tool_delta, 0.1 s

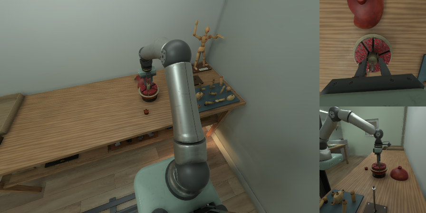R -83 594 666, 0 100 0, 94 0 33, 35. Camera 735, 0 79 61, 100 0 0

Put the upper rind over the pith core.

R501500464499500501500
